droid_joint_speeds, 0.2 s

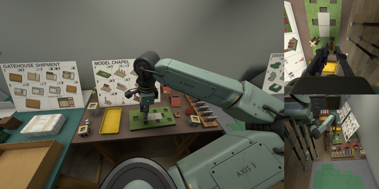R joints 81 106 -62 133 -59 98 -36, 523 -48 965, 0 0 -100, -100 -7 0, 21. Torso joints 610. Base. Head -5 43. Camera 239 -8 1345, 73 -6 -68, -9 -100 0

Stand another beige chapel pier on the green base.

[0.08, -0.10, -0.16, 0.14, -0.17, -0.09, 0.04, 1.00, 0.001, 0.000, 0.000, 0.00, 0.00, 0.00]
